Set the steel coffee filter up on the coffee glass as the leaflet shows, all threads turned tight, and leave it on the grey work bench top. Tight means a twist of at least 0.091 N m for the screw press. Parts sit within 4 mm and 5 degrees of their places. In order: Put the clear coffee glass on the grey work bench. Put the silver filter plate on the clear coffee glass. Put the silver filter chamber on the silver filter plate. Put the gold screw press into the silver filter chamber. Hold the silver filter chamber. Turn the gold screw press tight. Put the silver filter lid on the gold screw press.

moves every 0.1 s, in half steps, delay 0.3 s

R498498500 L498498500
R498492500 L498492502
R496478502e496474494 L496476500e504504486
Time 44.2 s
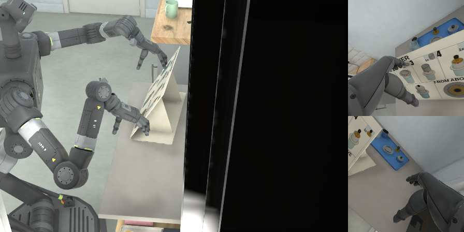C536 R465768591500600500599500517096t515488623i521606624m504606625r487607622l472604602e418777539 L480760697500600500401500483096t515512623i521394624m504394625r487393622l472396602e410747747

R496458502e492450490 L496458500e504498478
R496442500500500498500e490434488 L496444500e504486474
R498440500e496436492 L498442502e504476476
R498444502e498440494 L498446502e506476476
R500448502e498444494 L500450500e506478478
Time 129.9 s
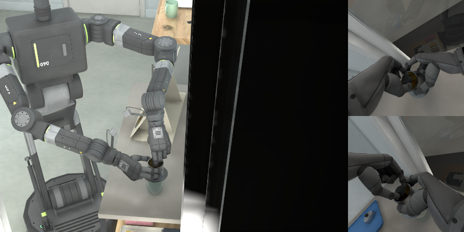C536 R489795571586534538541500409053t516513624i524580626m507582626r490543556l478542551e365768603 L489787571500600502476498597009t513471624i517438625m507455570r490458562l478460556e495726671

Lt503480496i499516495
Lt505480496i498516495
Lt496498500i504499500
Lt495501500i505496500
Lt497503500i503494500
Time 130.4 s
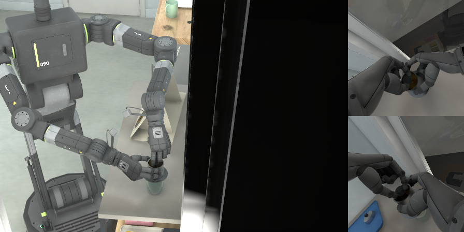C536 R489795571586534538540500409053t516514624i524581626m507582626r490543556l478542551e365768603 L489787571500600502475498597003t503467624i526443625m507455570r490458562l478460556e495726671

Lt504506500i498493500
Lt511508500i490492500
Lt516507500i486494500
Lt513503499i489498500
Lt507495498i494505499
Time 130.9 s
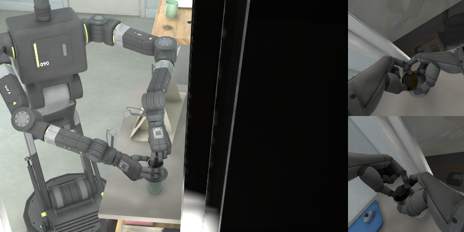C536 R489795571586534538541500409053t516513624i524580626m507582626r490543556l478542551e365768603 L490787571500600502475498597007t500469624i530438625m507455570r490458562l478460556e495726671

Lt503486497i500514497
Lt501482496i502518496
Lt497484496
Lt497484496i503516495
hold
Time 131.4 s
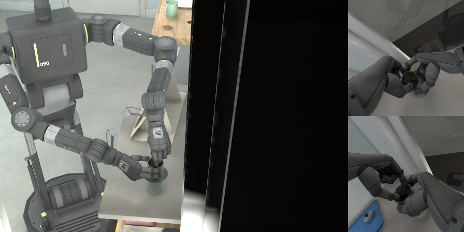C536 R489795571586534538541500409053t516513624i524580626m507582626r490543556l478542551e365768603 L489787571500600502476498597011t516471623i515436624m507455570r490458562l478460556e495726671

Lt498482495i504516494
Lt498481495i504516494
Lt498480495i503517494
Lt500480496i502517494
Lt502480496
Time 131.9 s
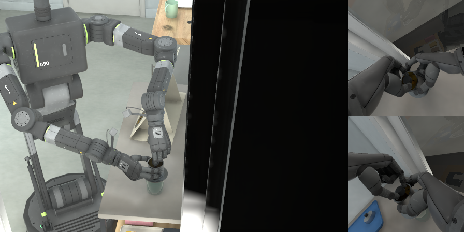C536 R489795571586534538541500409053t516514624i524580626m507582626r490543556l478542551e365768603 L489787571500600502476498597009t513471624i518438625m507455570r490458562l478460556e495726671

Lt504480497i499516495
Lt496497500i503500501
Lt495500500i504497501
Lt496502500i504496500
Lt501504500i500494500
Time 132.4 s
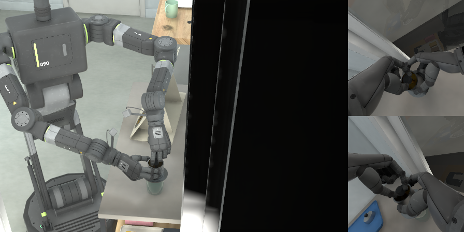C536 R489795571586534538540500409053t516514624i524581626m507582626r490543556l478542551e365768603 L489787571500600502475498597002t503466624i527443624m507455570r490458562l478460556e495726671

Lt508507500i492492500
Lt515508500i486492500
L496498502t515506500i486495500
Lt509499499i492502499
Lt504489498i498511498
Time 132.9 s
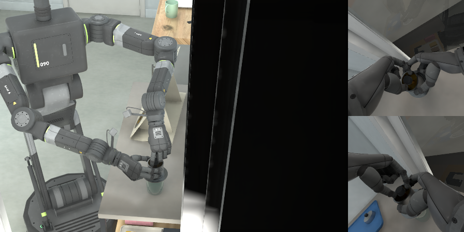C536 R489795571586534538541500409053t516513624i524580626m507582626r490543556l478542551e365768603 L490787571500600502475498597009t502470624i528436625m507455570r490458562l478460556e495726671

Lt502482496i502518496
Lt498483496i503517496
Li503516495
Lt497484495
Lt498483495i504516494
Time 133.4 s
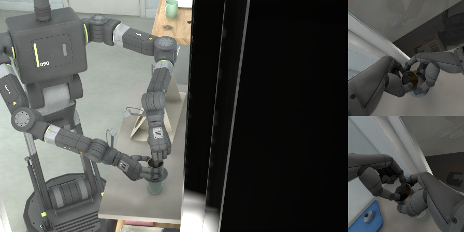C536 R489795571586534538541500409053t516513624i524580626m507582626r490543556l478542551e365768603 L489787571500600502476498597010t516471624i515437625m507455570r490458562l478460556e495726671

Lt498482495
Lt499481495i504517494
Lt500480496
Lt502480496i501517495
Lt503480497i498516495
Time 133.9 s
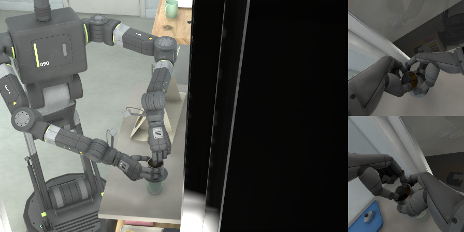C536 R489795571586534538541500409053t516514624i524580626m507582626r490543556l478542551e365768603 L489787571500600502475498597009t510470624i520438625m507455570r490458562l478460556e495726671

Lt497496500i503501500
Lt496499500i503498500
Lt496502500i505497500
Lt499503499i502496500
Lt505506500i495493500
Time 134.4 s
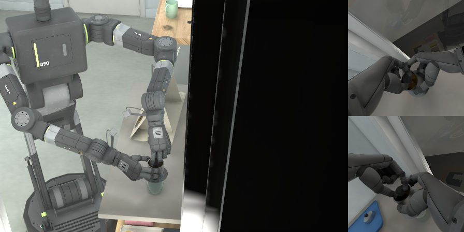C536 R489795571586534538540500409053t516514624i524581626m507582626r490543556l478542551e365768603 L489787571500600502475498597002t501466624i528443625m507455570r490458562l478460556e495726671

Lt512508500i488492500
Lt515507500i485494500
Lt512502499i490499500
Lt506493499i496507499
Lt502485497i501515497
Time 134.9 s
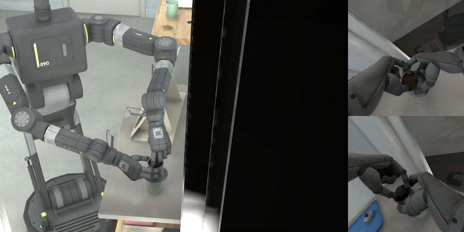C536 R489795571586534538541500409053t516513624i524580626m507582626r490543556l478542551e365768603 L489787571500600502475498597012t505472624i525435625m507455570r490458562l478460556e495726671

Lt501482496i502517496
Lt498484496i503516496
Lt497484496i503516495
Lt497483495i504516494
Lt498482495i504516494
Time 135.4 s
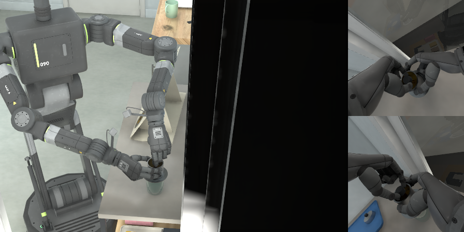C536 R489795571586534538541500409053t516513624i524580626m507582626r490543556l478542551e365768603 L489787571500600502476498597010t516471624i515437625m507455570r490458562l478460556e495726671

Lt498481495i503517494
Lt499480495i502517494
Lt501480496
Lt503480496i500517494
Lt505480497i498516495
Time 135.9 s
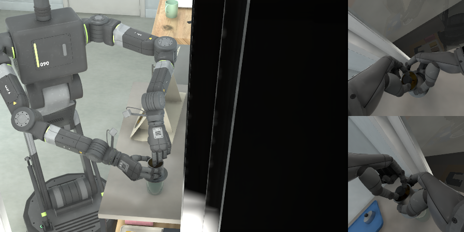C536 R489795571586534538541500409053t516514624i524580626m507582626r490543556l478542551e365768603 L489787571500600502475498597008t509470624i521439625m507455570r490458562l478460556e495726671

Lt496498500i504500500
Ri498482497m499482495 Lt495501500i505497500
Lt497502500i504496500
Lt502505499i498494500
Lt510507500i491492500
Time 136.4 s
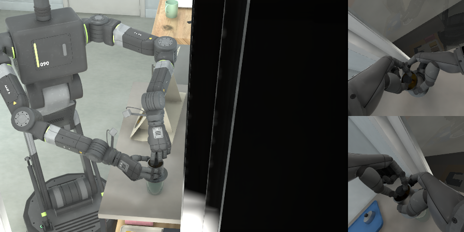C536 R489795571586534538540500409053t516514624i524581626m507582626r490543556l478542551e365768603 L489787571500600502475498597002t502466624i527443625m507455570r490458562l478460556e495726671

Lt515507500i486493500
Lt514504500i488497500
Lt508497499i493504500
Lt503488498i499512498
Lt501482496i502517496
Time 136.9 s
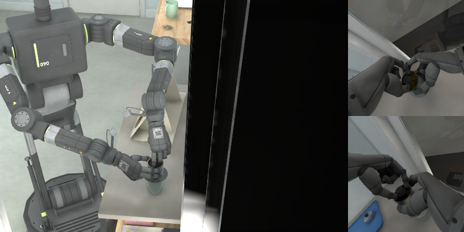C536 R489795571586534538541500409053t516513624i524580626m507581625r490543556l478542551e365768603 L489787571500600502476498597014t508473624i522433625m507455570r490458562l478460556e495726671

Lt498484496i503516495
Lt497484495i503516495
Lt497483495
Li504516494
Lt499481495i504517494
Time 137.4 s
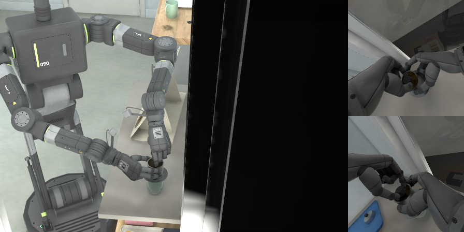C536 R489795571586534538541500409053t516513624i524580626m507581625r490543556l478542551e365768603 L489787571500600502476498597010t515471624i515437625m507455570r490458562l478460556e495726671

Lt499480495
Lt501480496i502517495
Lt502480496i501517495
Lt504480497
Lt497497500i503501500
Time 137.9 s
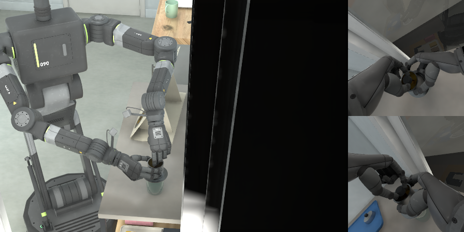C536 R489795571586534538540500409053t516513624i524580626m507581625r490543556l478542551e365768603 L489787571500600502476498597007t508470624i521439625m507455570r490458562l478460556e495726671

Lt496500500i504498500
Lt496501500i505497500
Lt500503500i501495500
Lt507506500i494492500
Lt513508500i487492500
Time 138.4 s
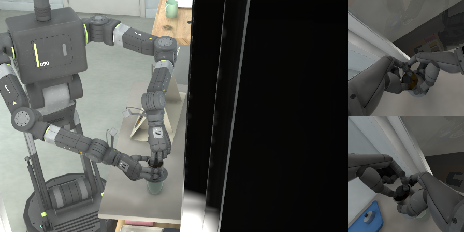C536 R489795571586534538540500409053t516513624i524580626m507581625r490543556l478542551e365768603 L489787571500600502475498597003t501467624i529442625m507455570r490458562l478460556e495726671

Lt515506499i486494500
Lt511500499i491501500
Lt505491498i497509498
Lt502484496i501517496
Lt501482496i502517496
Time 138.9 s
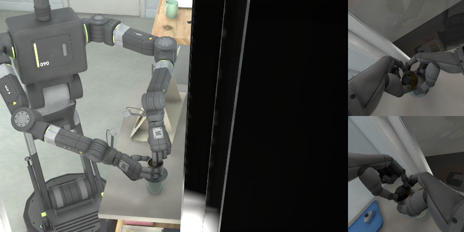C536 R489795571586534538541500409053t516513624i524580626m507581625r490543556l478542551e365768603 L489787571500600502476498597015t511474624i519432625m507455570r490458562l478460556e495726671

Lt497484496i502516496
Li503516495
Lt497483495i504516494
Lt498482495i505516494
Lt498481495i504516494
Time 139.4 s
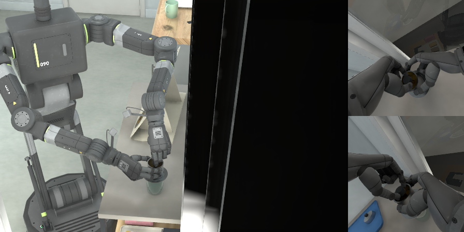C536 R489795571586534538541500409053t516513624i524580626m507581625r490543556l478542551e365768603 L489787571500600502476498597010t516471624i515437625m507455570r490458562l478460556e495726671

Lt499480496i502517495
Rt501532493m499484496 Lt501479496i501517494
hold
Li498516494
Lt496498500i503499500
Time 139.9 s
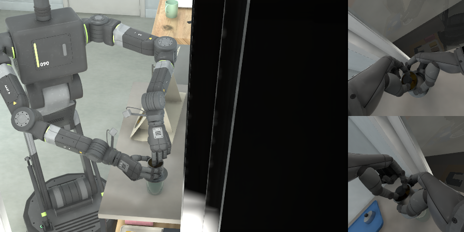C536 R489795571586534538540500409053t516513624i524580626m507581625r490543556l478542551e365768603 L489787571500600502476498597007t508470624i523440625m507455570r490458562l478460556e495726671

Lt495501500i505496500
Lt497503500i503494501
Lt503506500i497493501
Lt511508500i489492500
Lt515507500i485494500
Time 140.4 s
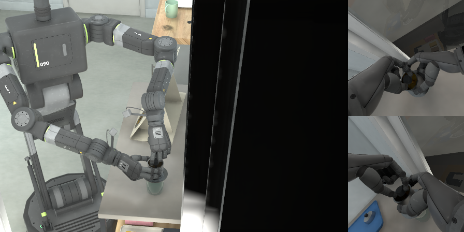C536 R489795571586534538541500409053t515513624i524580626m506581625r490543556l478542551e365768603 L489787571500600502475498597003t500467624i530442624m507455570r490458562l478460556e495726671

Lt513503500i489498500
Lt507495499i495506499
Lt503486497i500514497
Lt501482495i502517495
Lt497484495i502516495
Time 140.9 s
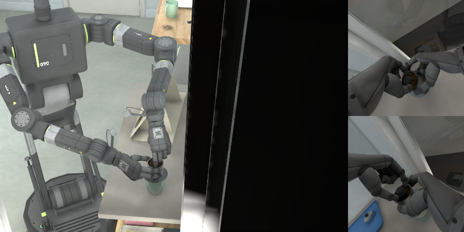C536 R489795571586534538541500409053t515513624i524580626m506581625r490543556l478542551e365768603 L489787571500600502476498597016t514475624i517432625m507455570r490458562l478460556e495726671

Lt497484496i503516495
Lt497483496
Li504516495
L498498501t498481495i504517494
Lt499480495i504517494
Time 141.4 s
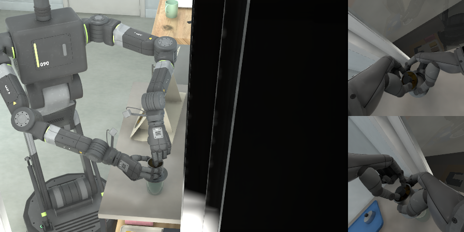C536 R489795571586534538541500409053t515513624i524580626m506581625r490543556l478542551e365768603 L489787571500600502476498597010t514471624i516437625m507455570r490458562l478460556e495726671

Lt500479496i502517495
Li500517495
Lt504480496
Lt497497500i504501500
Lt496500500i505497500
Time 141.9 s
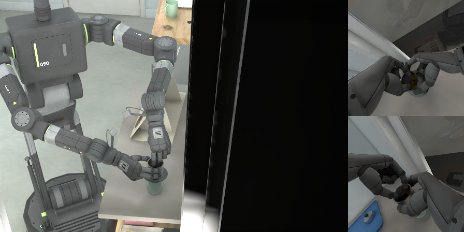C536 R489795571586534538540500409053t515513624i524580626m506581625r490543556l478542551e365768603 L489787571500600502475498597006t506469624i524441625m507455570r490458562l478460556e495726671

Lt496501500
Lt501504500i500494500
Lt508507500i492492500
Lt514508500i486492500
Lt515506499i487495500
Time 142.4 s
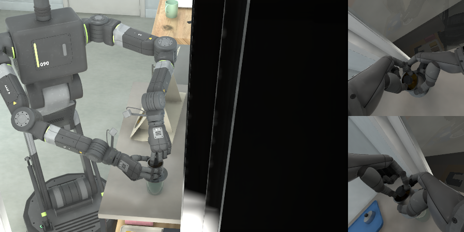C536 R489795571586534538541500409053t515513624i524580626m506581625r490543556l478542551e365768603 L490787571500600502475498597004t499467624i531441625m507455570r490458562l478460556e495726671

Lt509499499i492502499
Lt504489498i498511498
Lt502482496i502517496
Lt498483496i503517496
hold
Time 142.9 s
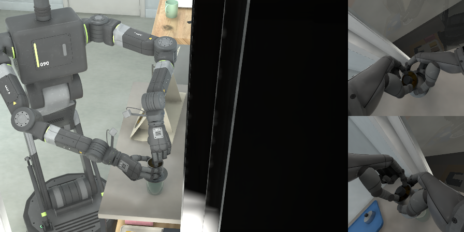C536 R489795571586534538541500409053t515513624i524580626m506581625r490543556l478542551e365768603 L489787571500600502476498597016t515475624i516433625m507455570r490458562l478460556e495726671

Lt497484496i503516495
Lt498482495i503516494
Lt498481495i503516494
Lt499480495i503516494
Lt500480496i502516495
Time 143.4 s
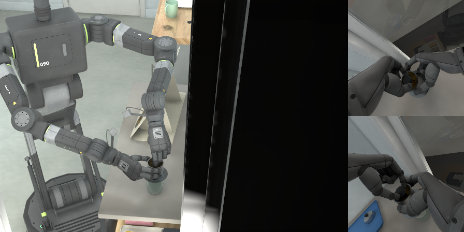C536 R489795571586534538541500409053t515513624i524580626m506581625r490543556l478542551e365768603 L489787571500600502476498597010t513471624i517438625m507455570r490458562l478460556e495726671

Lt501479496i501517495
hold
Lt496496500i504502500
Lt496498500i505499500
Lt496500500i506497500
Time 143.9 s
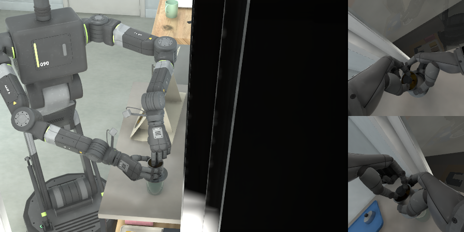C536 R489795571586534538540500409053t515513624i524580626m506581625r490543556l478542551e365768603 L489787571500600502476498597005t505469624i524441625m507455570r490458562l478460556e495726671

Lt499502499i502495500
Lt505506500i495493500
Lt512508500i488492500
Lt515507500i485494500
Lt512502499i490499499
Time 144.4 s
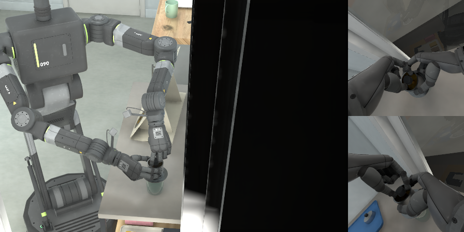C536 R489795571586534538541500409053t515513624i524580626m506581625r490543556l478542551e365768603 L490787571500600502475498597005t499467624i531440625m507455570r490458562l478460556e495726671

Lt506493498i496507498
Lt502485497i501515497
Lt501482496i502517496
Lt497484496i502516496
Lt497484495i503516495
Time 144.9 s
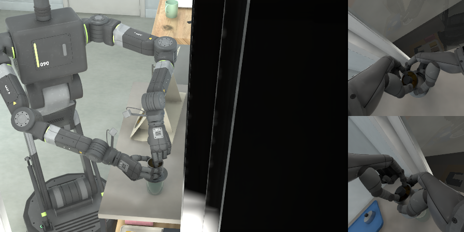C536 R489795571586534538541500409053t515513624i524580626m506581625r490543556l478542551e365768603 L489787571500600502476498597012t516472623i515436624m507455570r490458562l478460556e495726671

Lt497483495i504516495
Lt498482495
Lt498481495i504516494
Lt499480495i503517494
Lt500479496
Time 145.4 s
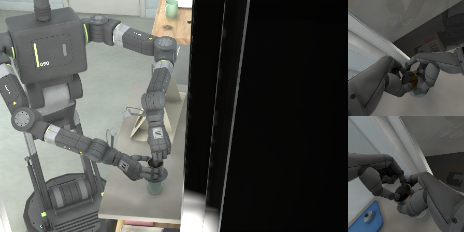C536 R489795571586534538541500409053t515513624i524580626m506581625r490543556l478542551e365768603 L489787571500600502476498597010t513471624i517438625m507455570r490458562l478460556e495726671

Li500517495
Lt505480497
Lt497497500i504500500
Lt495501500i504496500
Li503495500
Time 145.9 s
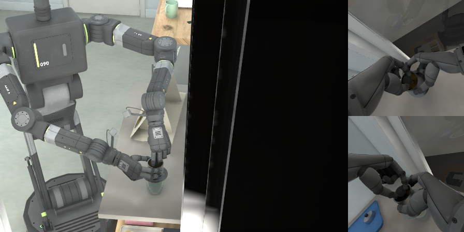C536 R489795571586534538540500409053t515513624i524580626m506581625r490543556l478542551e365768603 L489787571500600502475498597003t503467624i527443625m507455570r490458562l478460556e495726671

Lt502505499i498493500
Lt510508500i491492500
Lt516508500i486493500
Lt514504500i488497500
Lt508497499i493504500
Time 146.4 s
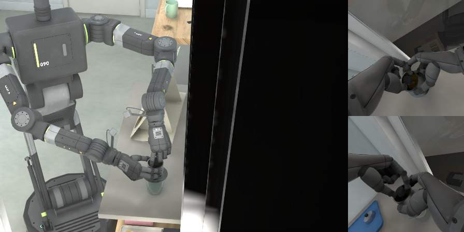C536 R489795571586534538541500409053t515513624i524580626m506581625r490543556l478542551e365768603 L490787571500600502475498597006t499468624i530439625m507455570r490458562l478460556e495726671

Lt503488497i499512498
Lt501482496i502517496
Lt498483496i503516495
Rt501532493m500483496 Lt497484496i503516495
Lt497484496
